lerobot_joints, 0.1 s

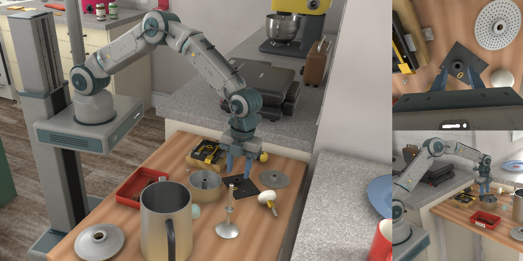R joints 10 50 -17 71 15 61 -105, 654 -216 886, 0 0 -100, 97 -24 0, 44. Torso joints 481. Base. Camera 737 -1060 1493, -22 84 -49, 96 26 3
{"j1.pos": 10.3, "j2.pos": 49.9, "j3.pos": -17.4, "j4.pos": 71.4, "j5.pos": 15.2, "j6.pos": 61.1, "j7.pos": -105.2, "grip.pos": 40, "t1.pos": 481.0, "forward.pos": 0.0, "left.pos": 0.0, "turn_left.pos": 0.0}

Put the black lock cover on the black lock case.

{"j1.pos": 10.4, "j2.pos": 50.7, "j3.pos": -17.1, "j4.pos": 71.8, "j5.pos": 15.3, "j6.pos": 59.9, "j7.pos": -105.2, "grip.pos": 40, "t1.pos": 481.1, "forward.pos": -0.1, "left.pos": 0.0, "turn_left.pos": 0.0}
